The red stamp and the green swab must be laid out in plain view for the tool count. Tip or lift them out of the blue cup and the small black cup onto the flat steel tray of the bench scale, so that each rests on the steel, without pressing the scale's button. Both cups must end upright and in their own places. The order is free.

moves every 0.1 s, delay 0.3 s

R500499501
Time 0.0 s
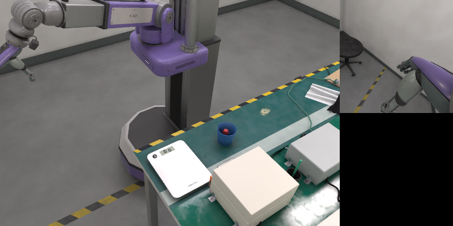C543 R375640435500600500414500449093t515490622i521603619m504605623r487605619l472601598e411598472

hold
Ri501500500r500493502l500498501
Ri502500500m501500500r500464501l501481507
Rm502500500r501442485l504457503
Rm502500500r503438464l509439482
Ri501500500r504460461l509451468
Rr503483471
Rr501496487l503492484
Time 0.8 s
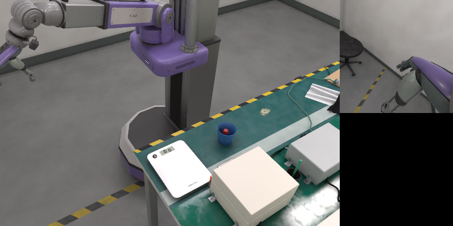C543 R375640435500600500414500449093t515490622i523603619m505605623r487571621l473582605e411598472

Rl502498494
R508500501499500500500t500504500i500497501m500496500r500500498l502499497
R519503500t500507500i500494502m500493500l501500498
R532505499498500499500t500510500i500491503m500490500
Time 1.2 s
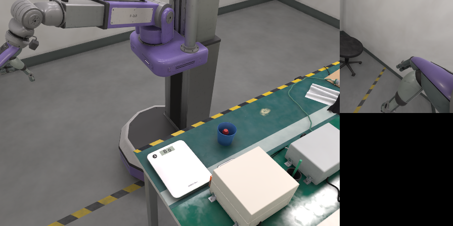C543 R375640435500600500414500449093t515490622i524603619m506605623r491532580l481533574e411598472

R540505497497501498500t500511500i500492502m500489500
R548506496497501498500t500511500i500491502m500489500
R555508495497500498500t500511500i500491501m500489500
R558509496497500498500t500510500i500490501m500489500
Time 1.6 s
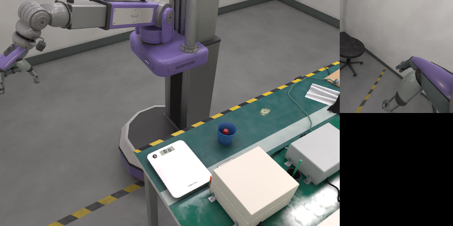C543 R382641434500600499414500449087t515497622i524598621m506599623r491532579l481532571e417599473

R557508497496500498500t500507500i500489500m500489500
R556506497496501497500t500506500i500489500m500488500
R557506496497501497500t500505500i500489500m500488500
R558507496497500497500t500506500i500489500m500495500
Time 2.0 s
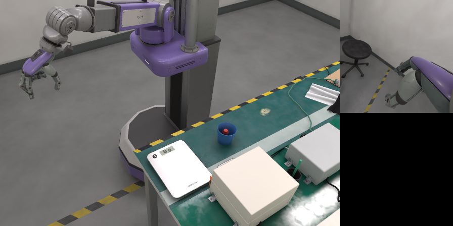C543 R403645432502600494414499450061t515510622i524586623m506585623r491532579l481532571e434603474

R557509497497500497500t500507500i500495500m500495500
R557509497496500497500t500507500i500496500
R558508495496500497500t500507500
R557507495497500498500t500507498i499493499m500494498r500499498l501500499
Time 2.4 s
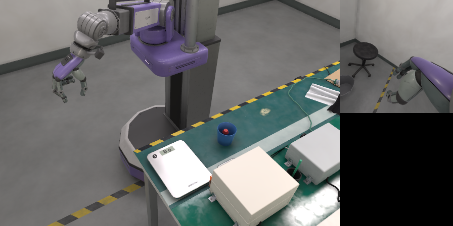C543 R426648430505599490413499450040t515517622i524573623m506571623r491532579l481532571e452606475

R557508495497501497500t500501500i500499500m501500500r500500499l501500500
R556509495496501497500t500503499i500499500m500499500
R555510494496500497500t500500501i500503501m500503501
R555511494497500498500i500502500
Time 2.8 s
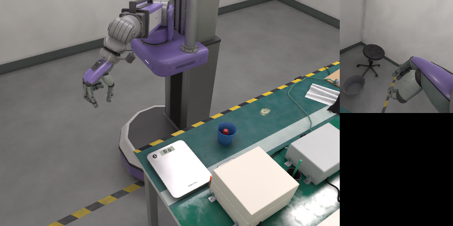C543 R449651427507599485413499451028t515525622i524568623m506568623r491532578l482532571e470610476

R556511495497500498500
R557510495497500497500
R556509495496500497500
R557509495496500497500
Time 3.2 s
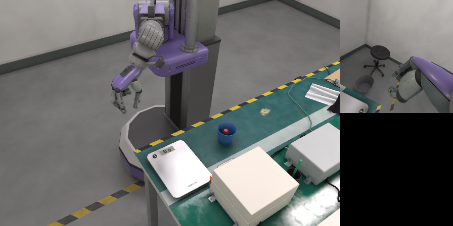C543 R471655424510597480412499452027t515527622i523568623m506568623r491532578l482532570e488614475

R558509496496500497500
R559509497497501497500
R558508497497501497500
R557507496497500497500
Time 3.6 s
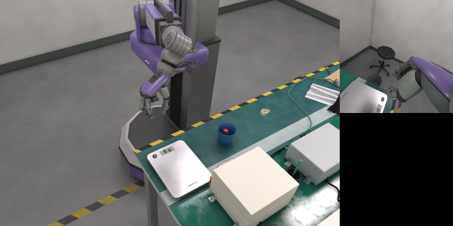C543 R494660422512596475412499453027t515527622i523569623m506569623r491532578l482532570e505618475

R555506496497500498500
R554507495497500498500
R554508495496500497500
R556510496496500497500
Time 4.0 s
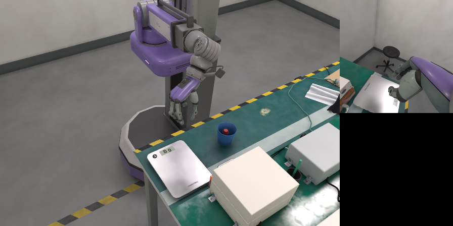C543 R518663419515594470411499454027t515527622i523569623m506569623r491532578l482532570e524622474

R557510497496500497500
R558509497497500497500
R556508496497500497500
R556508495497501498500
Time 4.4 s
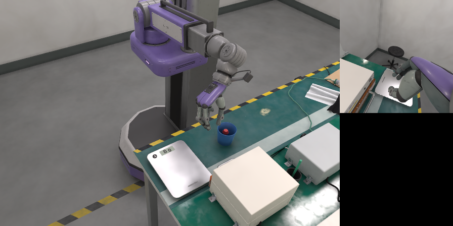C543 R540667417517592466411499454027t515527622i523569623m506569623r491532578l482532570e542625472

R555509496496501498500
R555509497496500497500
R556509497496500497500
R556509495497500497500
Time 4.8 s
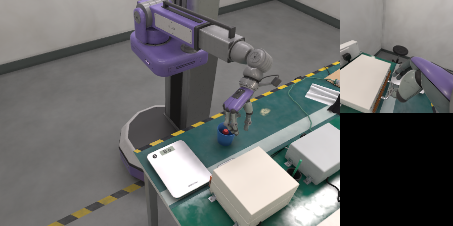C543 R563670415519590461410499455027t515527622i523569623m506569623r491532578l482532570e562629470

R555510493497500498500
R550511489497500498500
R547513486
R536513485498500498500
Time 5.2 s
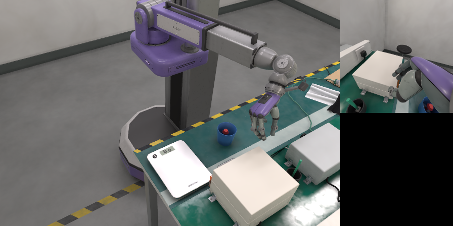C543 R586674413521588457410500456027t515527622i523569623m506569623r491532578l482532570e582633468

R523511485
R510506489
hold
hold
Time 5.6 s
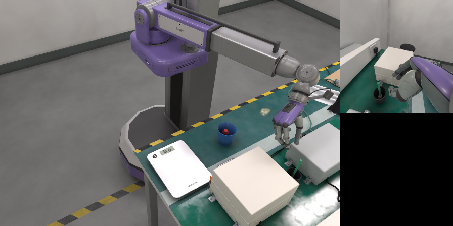C543 R605680407522586454410500457027t515527622i523569623m506569623r491532578l482532570e599639463

R498499500
hold
hold
hold
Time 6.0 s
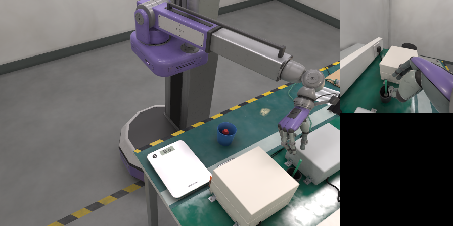C543 R608682404522585453410500457027t515527622i523569623m506569623r491532578l482532570e601640460

R498498501
hold
R498498500
R498498500
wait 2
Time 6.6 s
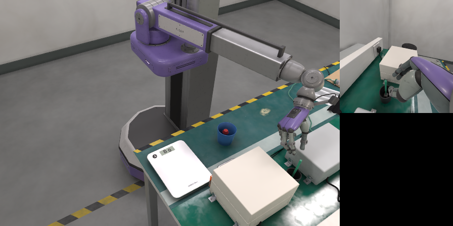C543 R607681404523585453410500457027t515527622i523569623m506569623r491532578l482532570e601640461

R501505494
R503512489
R505518485
R505519486
R504517488
R502513492
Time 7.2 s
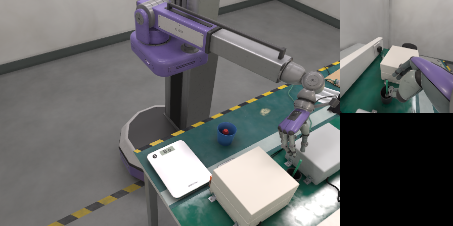C543 R608684402523585453410500457027t515527622i523569623m506569623r491532578l482532570e602642458

R501507496
R500502499
R499499500
hold
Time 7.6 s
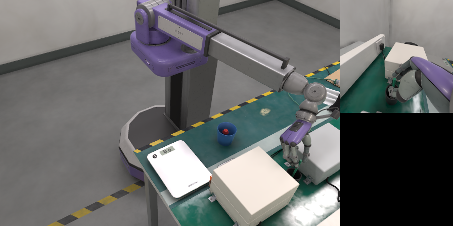C543 R610691397522585453410500457027t515527622i523569623m506569623r491532578l482532570e604648454

hold
Rt500504500i500497500m500496500
Rt500506500i500496500m500495500
Ri500496500m500495500
Rt500505500i500496500m500495500
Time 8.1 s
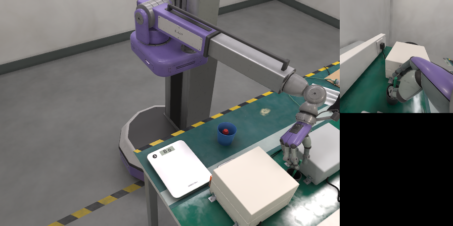C543 R610692397523585453410500457027t515527622i523569623m506569623r491532578l482532570e604649453

Rt500505500i500496500m500495500
Ri500495500m500495500
Rt499504500i500495499m500495500
Rt499505500i500495499m500495500
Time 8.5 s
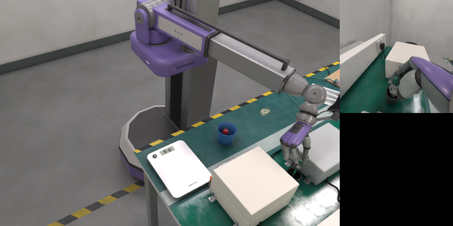C543 R610691397523585453410500457015t516533622i524564623m506562623r491532578l482532570e604649453

Rt500505500i500496499m500495500
Rt500501499i500497499m500498499
Rt500500499i500497499m500500499
Rm500500499
